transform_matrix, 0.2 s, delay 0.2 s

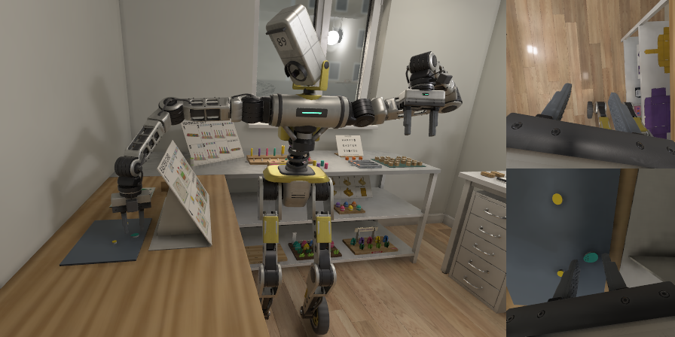R 306 -609 37, 0 0 -100, -37 93 0, 36. L 346 269 384, 34 -6 -94, -17 -98 0, 60. Base. Camera 1126 -290 495, -95 7 -29, 7 100 4
right matrix: -0.929 -0.369 0.003 0.306 -0.369 0.929 -0.003 -0.609 -0.001 -0.004 -1.000 0.037; gripper: 0.036
left matrix: 0.925 -0.173 0.337 0.346 -0.161 -0.985 -0.061 0.269 0.343 0.002 -0.939 0.384; gripper: 0.060
base: 0.000 0.000 0.000

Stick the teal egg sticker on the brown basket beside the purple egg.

right matrix: -0.929 -0.369 0.004 0.306 -0.369 0.929 -0.003 -0.609 -0.002 -0.004 -1.000 0.032
left matrix: 0.926 -0.172 0.337 0.346 -0.161 -0.985 -0.061 0.269 0.343 0.002 -0.939 0.384
